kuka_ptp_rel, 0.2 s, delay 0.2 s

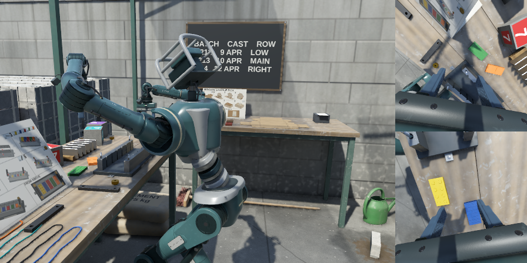R joints 108 54 -95 88 -77 99 -74, 490 -308 139, -1 4 -100, 94 33 0, 64. L joints 136 52 -104 97 -59 109 -81, 401 267 278, 0 0 -100, 79 -62 0, 64. Torso joints 256. Base. Camera -571 1148 475, 44 -88 -21, -89 -45 2

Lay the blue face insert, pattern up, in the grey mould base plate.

R: PTP_REL {A1 -1.82, A2 -0.64, A3 -2.17, A4 -5.87, A5 -1.38, A6 -2.90, A7 -6.04}
